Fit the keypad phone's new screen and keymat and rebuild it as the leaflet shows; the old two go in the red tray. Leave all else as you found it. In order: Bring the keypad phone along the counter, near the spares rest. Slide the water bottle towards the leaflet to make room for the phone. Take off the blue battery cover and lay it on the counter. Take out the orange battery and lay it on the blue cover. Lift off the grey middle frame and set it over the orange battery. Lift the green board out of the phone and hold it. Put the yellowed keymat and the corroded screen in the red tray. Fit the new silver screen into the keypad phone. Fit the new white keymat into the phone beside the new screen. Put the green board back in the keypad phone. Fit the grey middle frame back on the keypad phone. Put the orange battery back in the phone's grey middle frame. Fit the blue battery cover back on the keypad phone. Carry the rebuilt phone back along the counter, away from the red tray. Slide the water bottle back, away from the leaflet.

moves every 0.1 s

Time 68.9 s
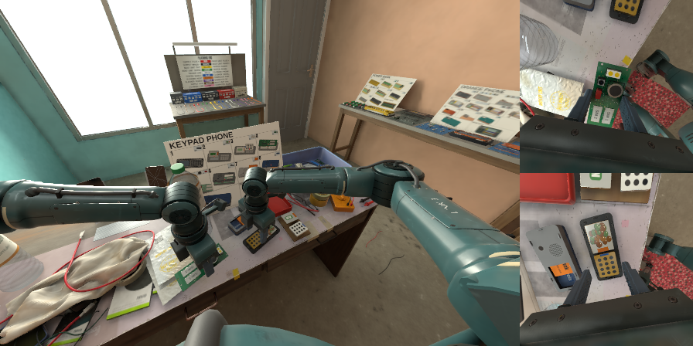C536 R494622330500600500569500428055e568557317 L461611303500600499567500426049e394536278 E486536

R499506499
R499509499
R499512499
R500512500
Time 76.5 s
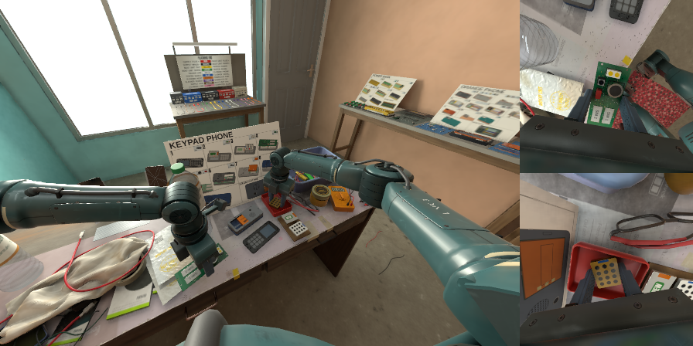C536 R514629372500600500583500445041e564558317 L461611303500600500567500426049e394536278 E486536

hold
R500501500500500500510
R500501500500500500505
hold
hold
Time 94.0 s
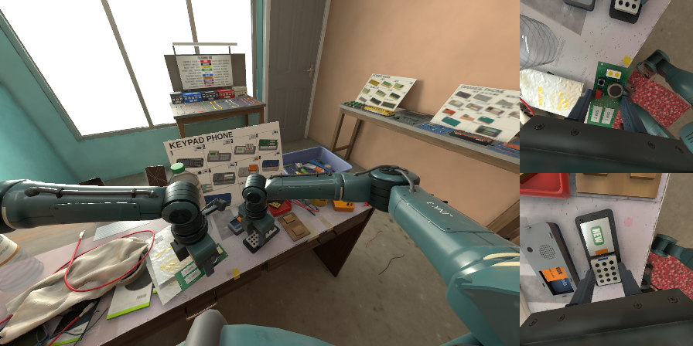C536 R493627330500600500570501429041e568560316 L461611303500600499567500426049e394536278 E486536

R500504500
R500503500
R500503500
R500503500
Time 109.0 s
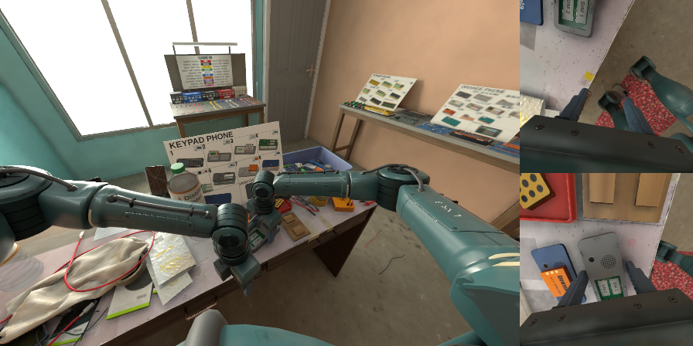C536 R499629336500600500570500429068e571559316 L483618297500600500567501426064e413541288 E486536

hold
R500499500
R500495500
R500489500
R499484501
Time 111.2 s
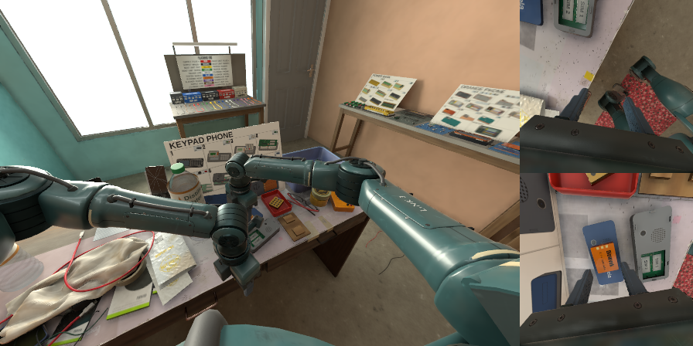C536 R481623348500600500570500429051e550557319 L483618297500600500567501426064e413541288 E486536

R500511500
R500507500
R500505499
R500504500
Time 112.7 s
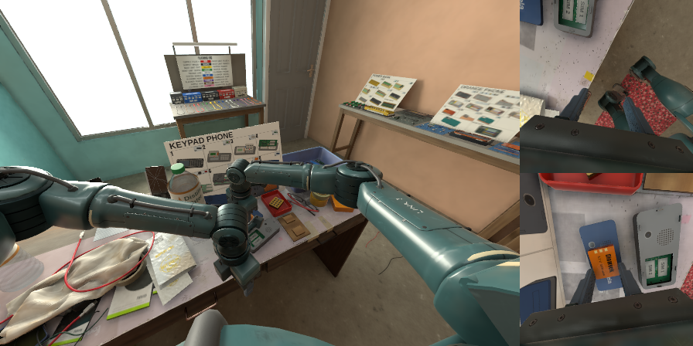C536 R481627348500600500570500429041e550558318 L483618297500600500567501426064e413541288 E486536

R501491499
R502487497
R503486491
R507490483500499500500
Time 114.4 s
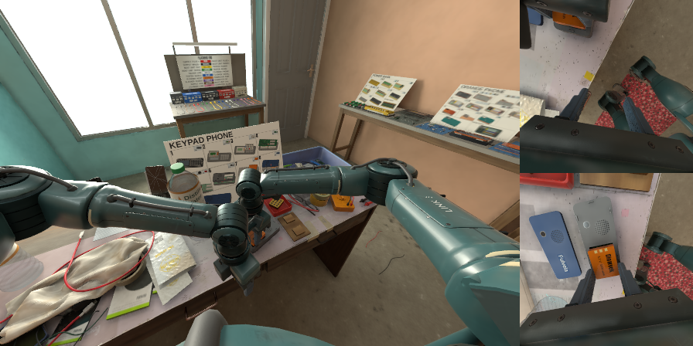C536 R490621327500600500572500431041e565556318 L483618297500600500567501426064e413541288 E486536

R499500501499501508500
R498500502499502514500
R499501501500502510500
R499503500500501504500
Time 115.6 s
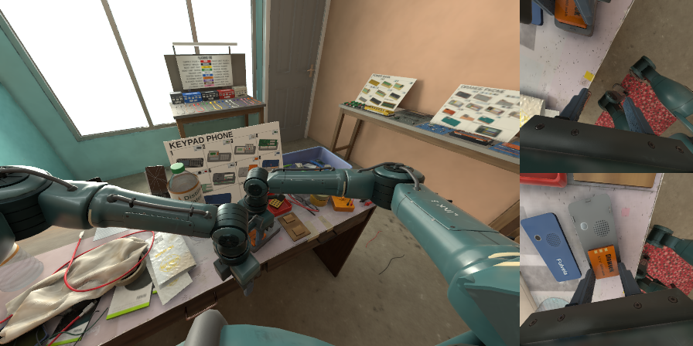C536 R491623328494600494570500429041e569558316 L483618297500600500567501426064e413541288 E486536

R500503500505500496500
R500504500505500495500
R500504500
R499503500501500498500
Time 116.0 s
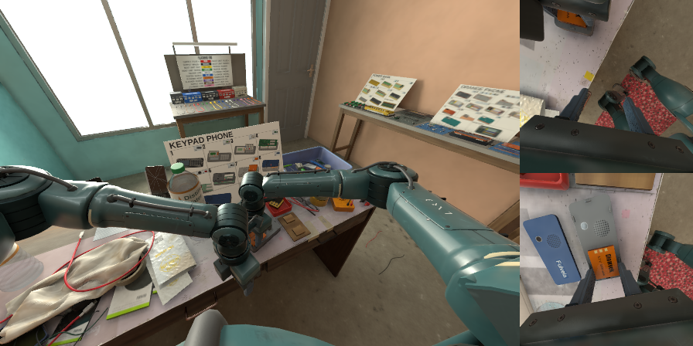C536 R491625328499600499570500429041e566558317 L483618297500600500567501426064e413541288 E486536

R500502500
hold
hold
hold
R500500500500500500510
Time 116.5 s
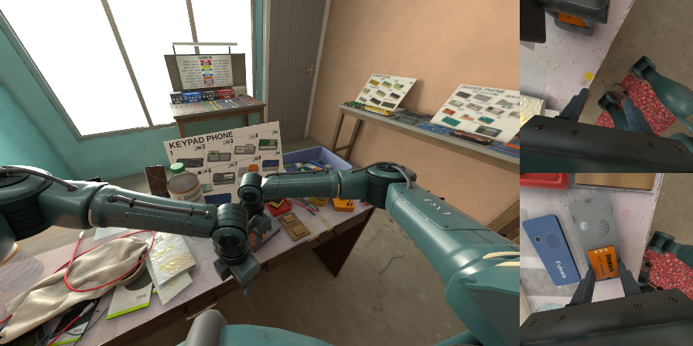C536 R491625328500600500570500429041e566558317 L483618297500600500567501426064e413541288 E486536

hold
hold
hold
R500499500
R500494500
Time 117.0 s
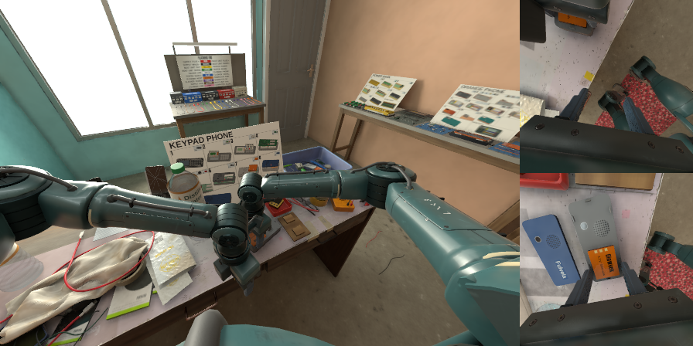C536 R491625328500600500570500429051e566558317 L483618297500600500567501426064e413541288 E486536

R499489500
R499485503
R497485508500500500523
R495492516
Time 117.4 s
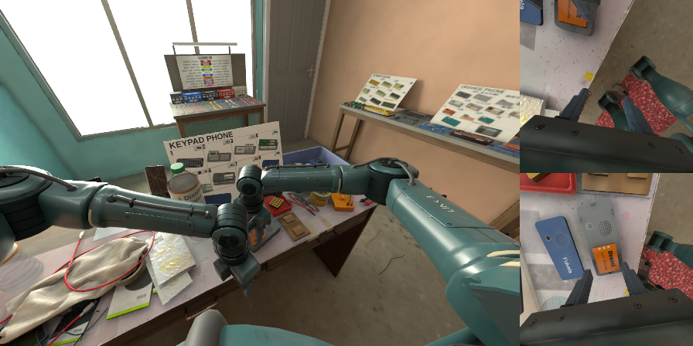C536 R490619330500600500570500429053e565556318 L483618297500600500567501426064e413541288 E486536

R492500523
R490505530
R489507534e480499502
R489508532e480499501
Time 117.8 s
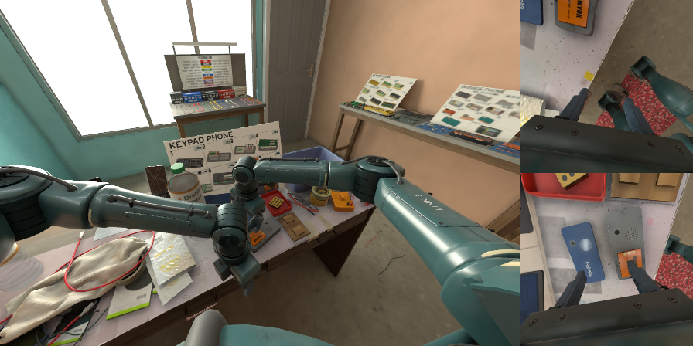C536 R486621342500600499570499429074e558556319 L483618297499600500567501426064e413541288 E486536

R491506527
R494504518
R497503511
R498502505501500501500
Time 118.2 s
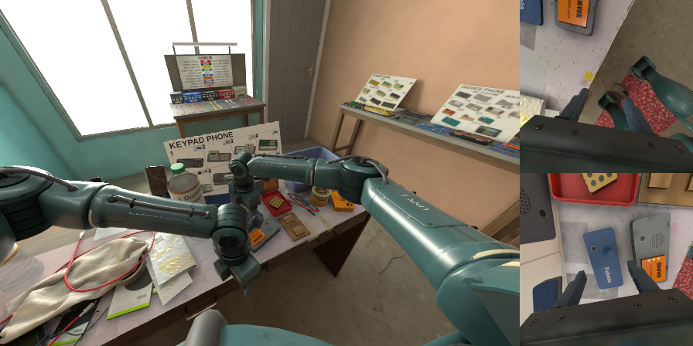C536 R483623350501600499570499429074e551556319 L483618297499600500567501426064e413541288 E486536

hold
hold
R501504500500501500494
R501508500
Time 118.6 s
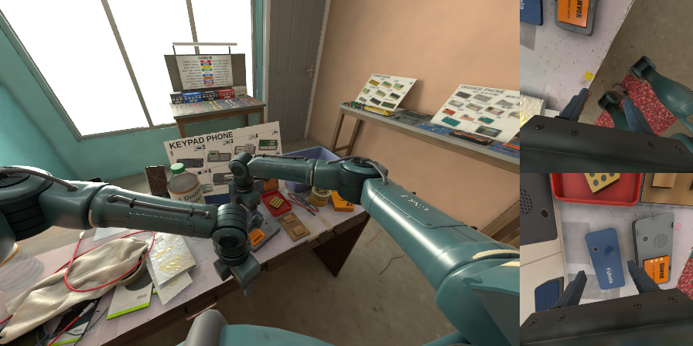C536 R483623351500600500570500428072e552557319 L483618297500600500567501426064e413541289 E486536

R501512500
R501513501
R501511501
R500508500
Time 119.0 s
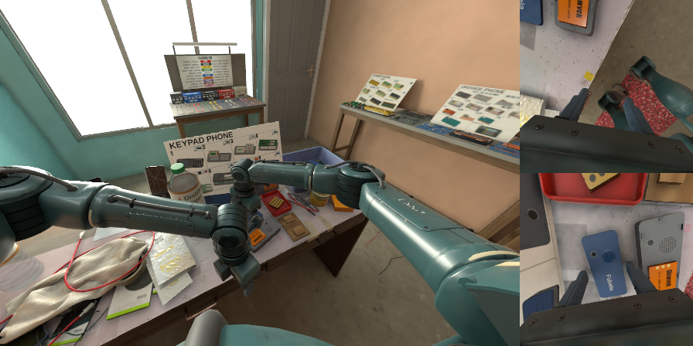C536 R484629351500600500570500428068e551559318 L483618297500600500567501426064e413541288 E486536

R500505499
R500503500
R500502500
hold
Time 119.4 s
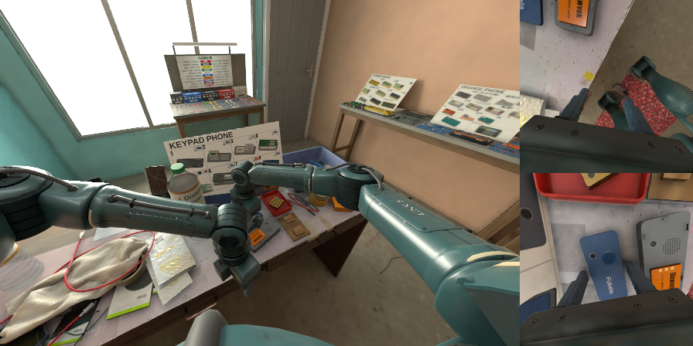C536 R484630351500600500570500428068e551560318 L483618297500600500567501426064e413541288 E486536

R500500500
hold
R500500500500500500477
hold
hold
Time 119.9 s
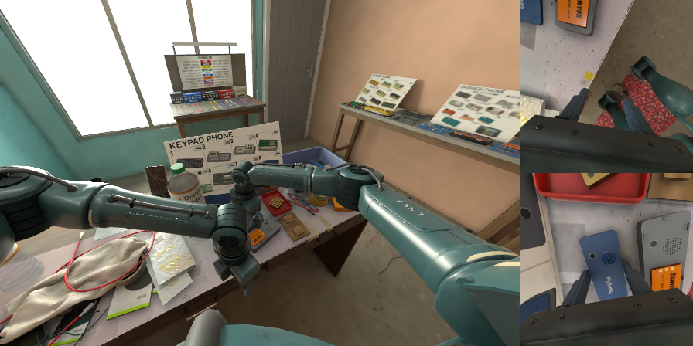C536 R484630351500600500570500428058e551560318 L483618297500600500567501426064e413541288 E486536

hold
R500499500
R500496500
R500491500
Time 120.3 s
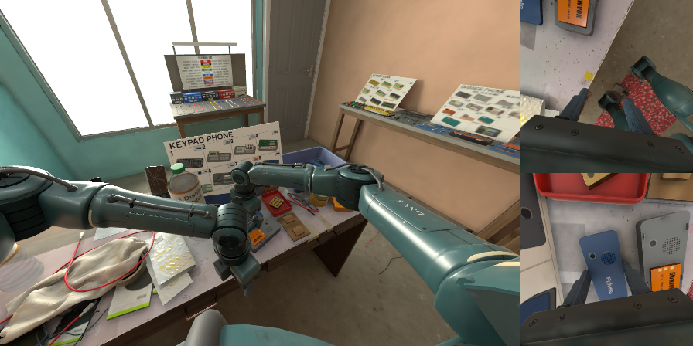C536 R484630351500600500570500428057e551560318 L483618297500600500567501426064e413541288 E486536

R501484499
R502478496
R507480487500499499500
R511484478500498500500e522490501
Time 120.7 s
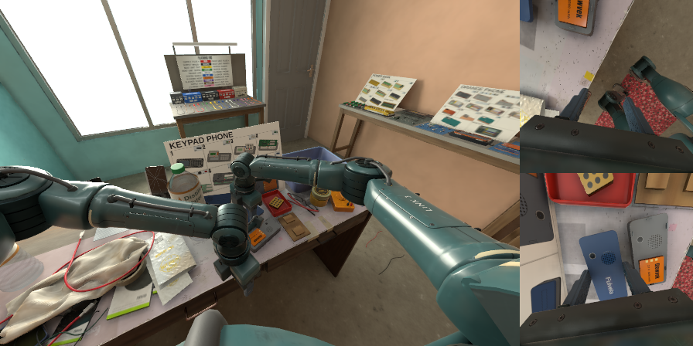C536 R485622348500600500570500429057e555556319 L483618297500600500567501426064e413541288 E486536

R514489473499497500500
R515493473499496500500
R510498480
R505503490
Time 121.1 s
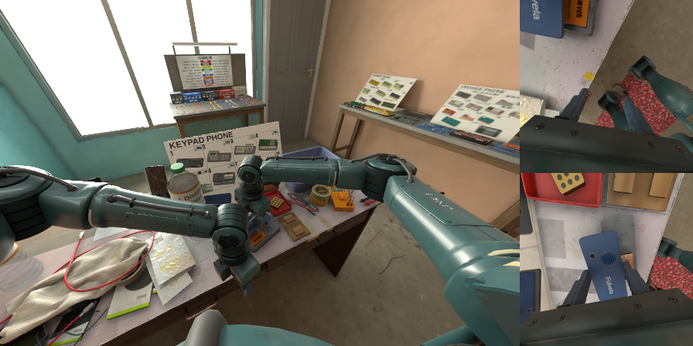C536 R491618338499600500573501432057e564554318 L483618297500600500567501426064e413541289 E486536

R502504496
R501503497
hold
hold
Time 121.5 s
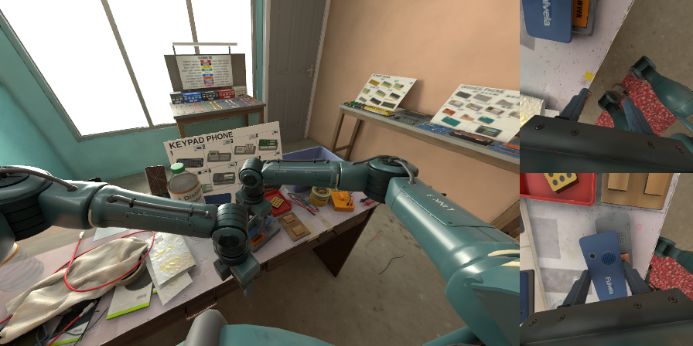C536 R491619336500600500573500432057e565555318 L483618297500600500567501426064e413541288 E486536

hold
R504501500
R509502500
R514504499
R517505498
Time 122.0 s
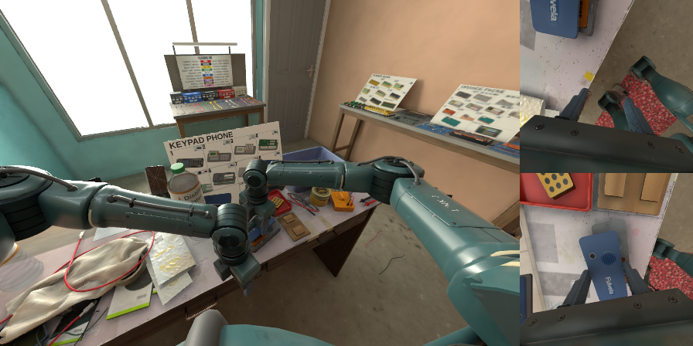C536 R495620336500600500573500432057e568555317 L483618297500600500567501426064e413541288 E486536

R514507499500501500500
R508508500
R504506500500502499500
R501504500500503500500
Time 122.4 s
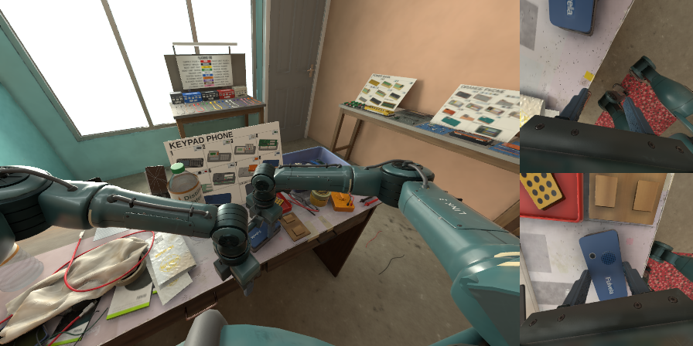C536 R499623336500600500572500430057e572556316 L483618297500600500567501426064e413541288 E486536

R500504500500503500500
R500504500
R500502500500500500500
hold
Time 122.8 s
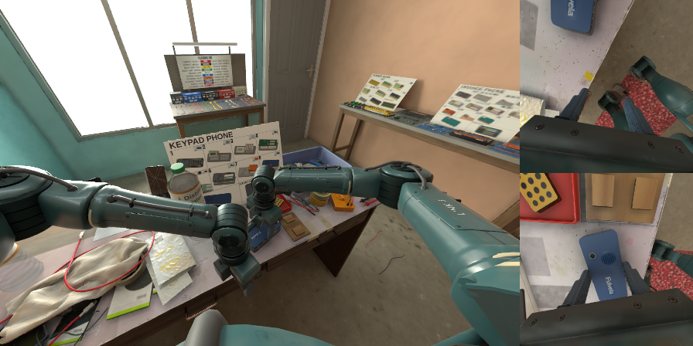C536 R499624336500600500570500429057e572557316 L483618297500600500567501426064e413541288 E486536

hold
R500502500
R500504500
R500507500
R500511500
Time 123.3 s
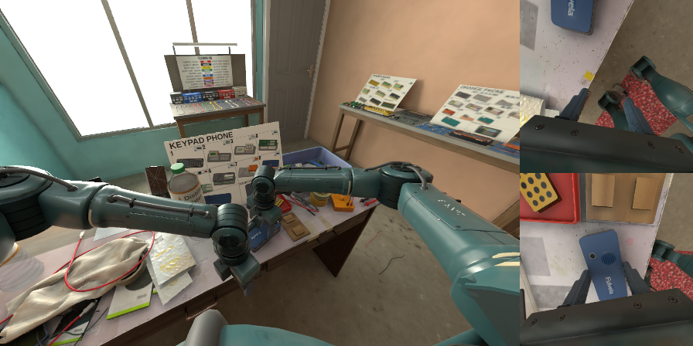C536 R499625336500600500570500429057e572557316 L483618297500600501567501426064e413541289 E486536

R500514500
R500516500
hold
hold
R500513500 L498495503500499500488
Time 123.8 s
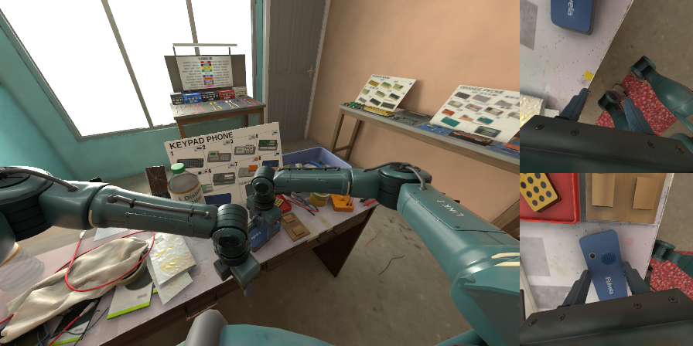C536 R499625337500600500570500429057e572558316 L483618297499600501567501426064e413541289 E486536

R500509500 L497487505500498500500
R500506500 L495477507499496500500
R500502500 L492468509499494500500
R500498500e500495501 L490459511500492500500
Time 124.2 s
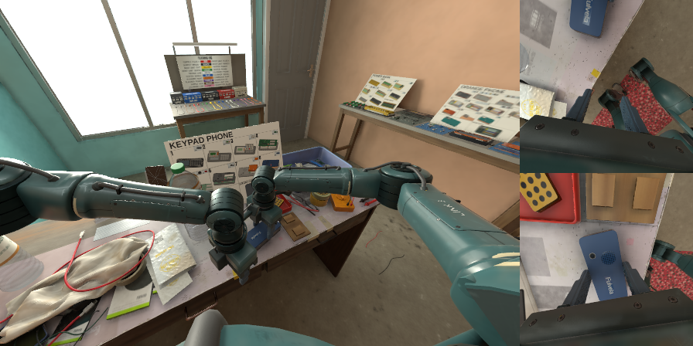C536 R499625336500600500570500429057e572558316 L481608299500600500572500430052e410536287 E486536

R500493500 L489453513500490500500
R500484500 L488450513500490500500e491471491
R500479500 L488449513500490500500
R500482501500502500500 L489450513500490500500
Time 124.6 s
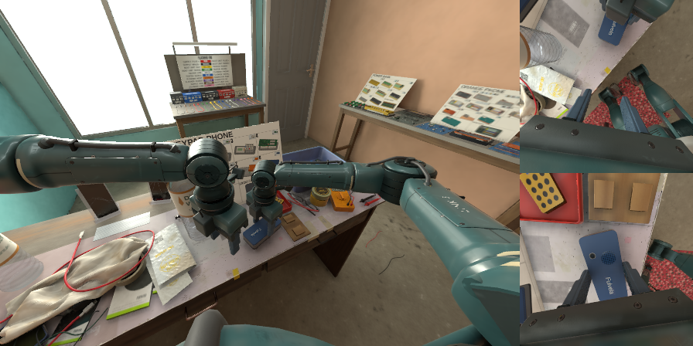C536 R499619336500600500570500429057e572554316 L476587305500600501581500442052e405524283 E486536

R501487501500506500500 L488450513500490501500
R502491503500515500500 L488450513500490501500
R503493504500523500500 L487451515500490500500e499477491
R503494506499528500500 L483455519500488500500e499479491
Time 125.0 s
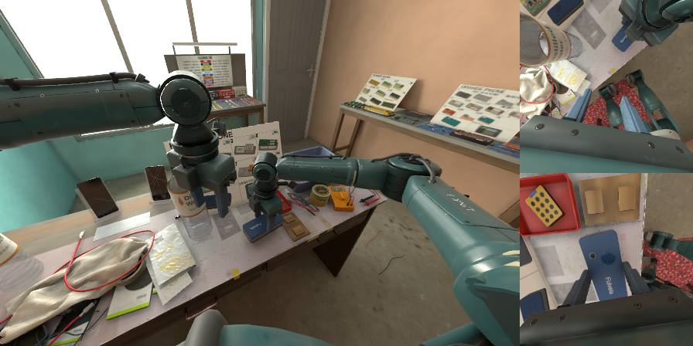C536 R500615337500600500553500415057e573553316 L471564311500600501589500455052e403514279 E486536

R503494507499531500500 L479460525500487500500e500483492
R504493507500533500500 L474471531500488500500
R504492507500533500500 L469481536500490500500
R504493507500533500500 L466492539500489500500
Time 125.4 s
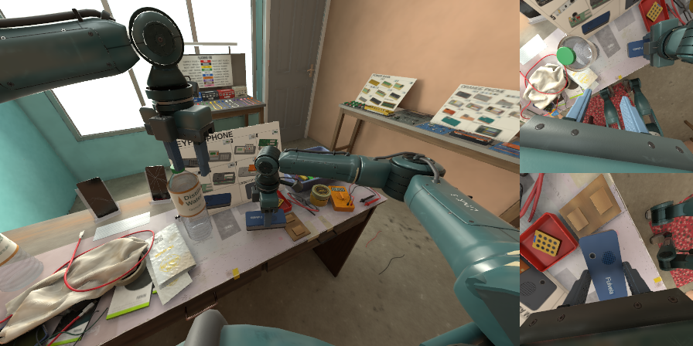C536 R502612340500600500507500400057e574552316 L459550324500600500596500472052e403510277 E486536

R504494507499533500500e502496500 L466500539500488501500
R505493507499533500500 L470506534500490501500
R507492506500534500500 L477509527501492500500
R509492505500533500500 L485511517501495500500
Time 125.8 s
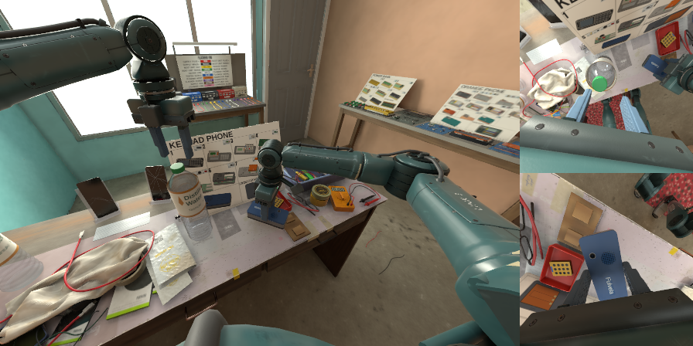C536 R504609343500600500457500410057e576551316 L446551339500600500599500488052e404512279 E486536

R511491506500533500500 L493511509500497501500
R514491505500533500500 L498507503
R516491505500533500500
R516491505499533500500
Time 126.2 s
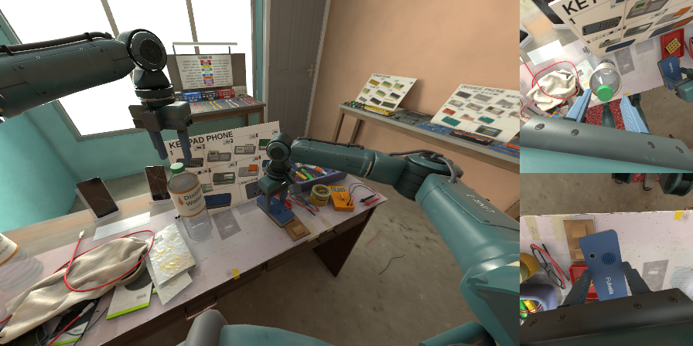C536 R510605345500600501419500442057e580551314 L444555341500600500600500490052e404514280 E486536

R516491505499534500500e511495496
R516491504500533500500e511494496
R517490504500533500500e512496495
R517490504500533500500e512495495
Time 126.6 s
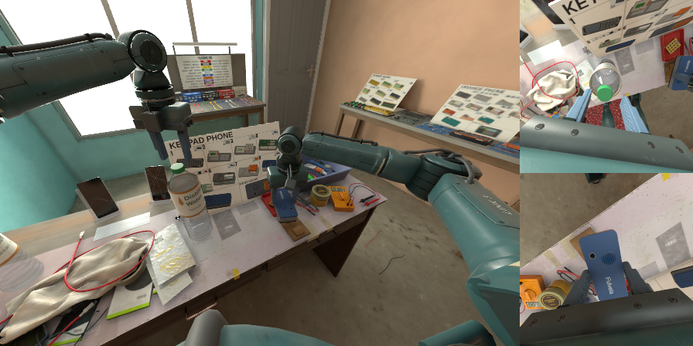C536 R517601348500600500401500490057e585549312 L444555341500600500600500490052e404514280 E486536

R518491504499533500500
R521491504499533500500
R525492503500534500500
R528493501500533500500
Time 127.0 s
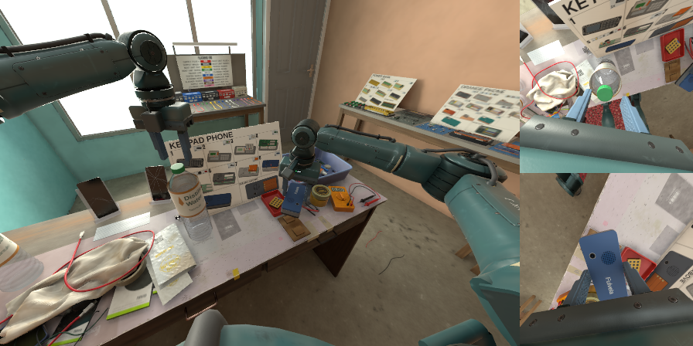C536 R526598349500600500408500540057e591548309 L444555341500600500600500490052e404514280 E486536

R530493501500533500500
R532493500500534500500
R535494499499533500500
R537494499499533500500
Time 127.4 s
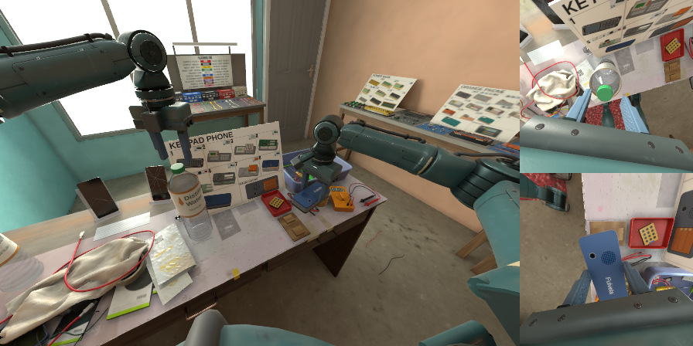C536 R541595349500600500440500580057e601547302 L444555341500600500600500490052e404514280 E486536

R537495499500533500500
R536495499500533500500e520494481
R537494499500533500500e519491481
R537494499500533500500
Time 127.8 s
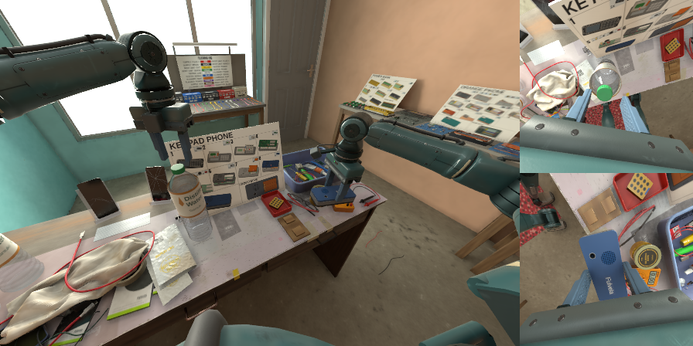C536 R557593349500600500486500599057e610545294 L444555341500600500600500490052e404514280 E486536

R537494499500533500500
R535494499499532500500
R533495499499529500500
R524496499500521500500
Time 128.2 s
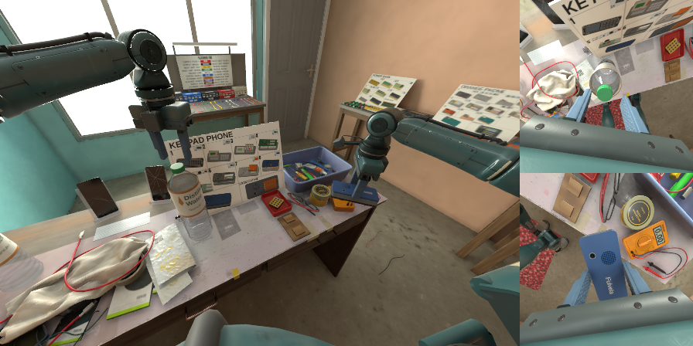C536 R573590349500600500534500594057e616543286 L444555341500600500600500490052e404514280 E486536

R515497499500513499500
R507498500500507499500
hold
hold
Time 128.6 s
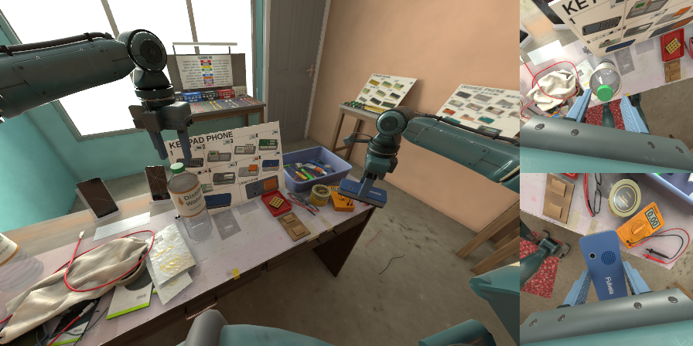C536 R577589348500600500546500589057e617543284 L444555341500600500600500490052e404514280 E486536

R500500500
L500501500500500500494
L499506499e497499498
L498511498
L498515498
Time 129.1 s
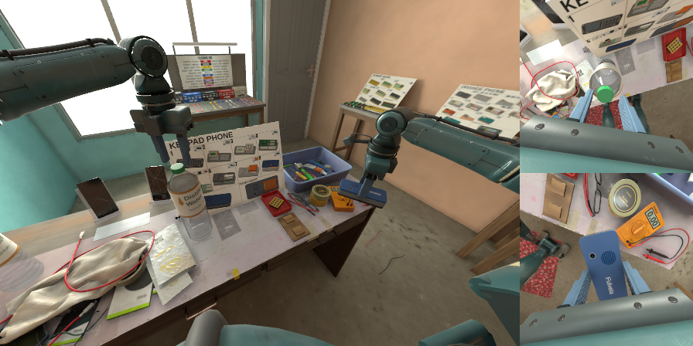C536 R577590349500600500546500589057e617543284 L444557341499600500600501490046e403515279 E486536

L499517499
L499513499
L500508499
L500505500
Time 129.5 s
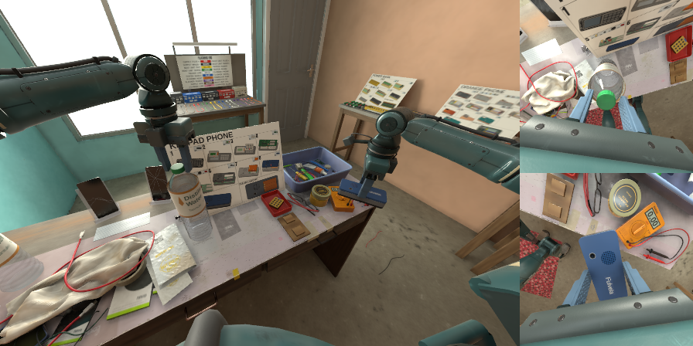C536 R577590348500600500546500589057e617543284 L444563340499600500600501490046e401517279 E486536

L499504500
hold
hold
hold
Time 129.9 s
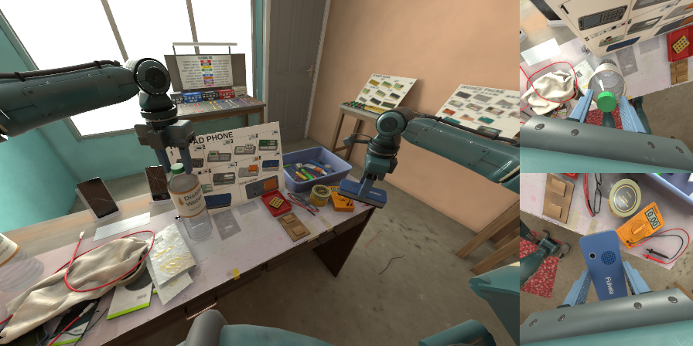C536 R577590348500600500546500589057e617543284 L443564340499600500600500490046e401518279 E486536

L500500500500500500474
hold
hold
hold
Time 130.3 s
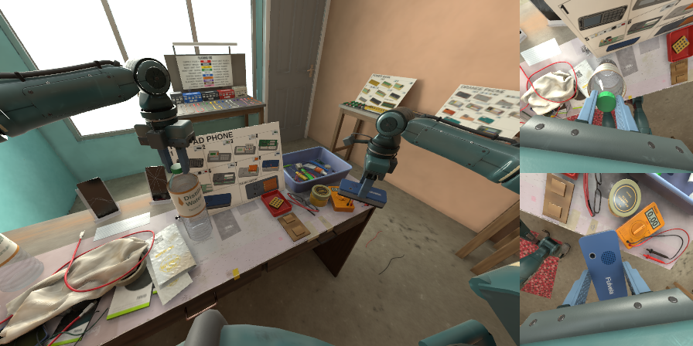C536 R577590348500600500546500589057e617543284 L443564340499600500600501490030e401518279 E486536

hold
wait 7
L500498500
L500495500
L501493500
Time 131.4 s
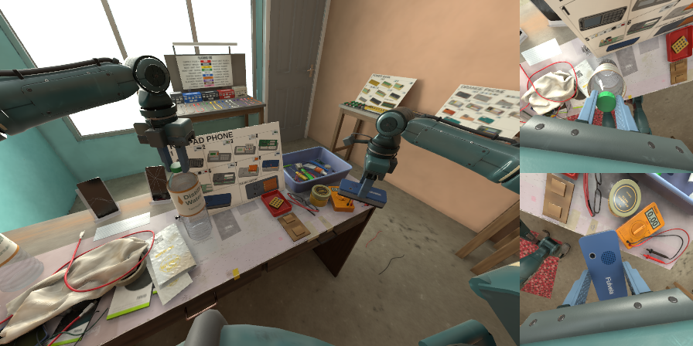C536 R577590348500600500546500589057e617543284 L444563340499600500600501490030e401518279 E486536

L503494499
L506495498
L509497497
L513499496
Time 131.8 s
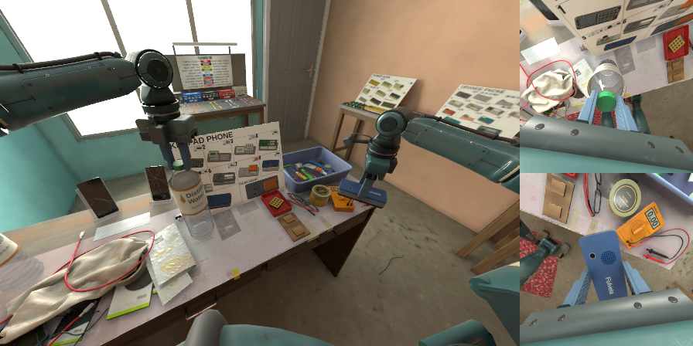C536 R577590348500600500546500589057e617543284 L447561339499600500600501490030e402517280 E486536

L518500495
L522500493
L526500492e510495503
L527500491
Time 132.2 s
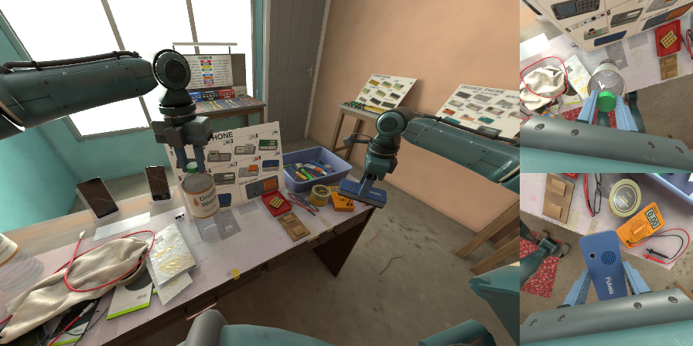C536 R577590348500600500546500589057e617543284 L457561336499600500600501490030e406515281 E486536

L527500491
L527500492
L526500492
L523500493
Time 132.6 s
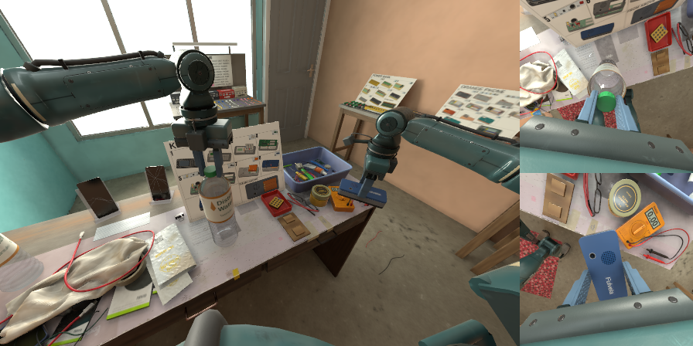C536 R577590348500600500546500589057e617543284 L469561332499600500600501490030e412514283 E486536

L519499494
L514500495
L510501497
L506503498
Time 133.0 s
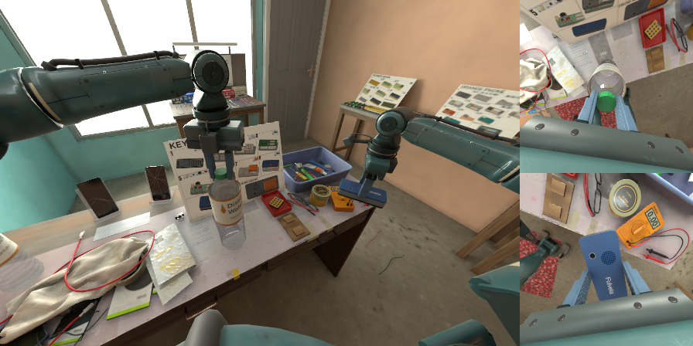C536 R577590349500600500546500589057e617543284 L474561331500600500600500490030e416514285 E486536

L504505499
L502505499
L500504500
L499503500
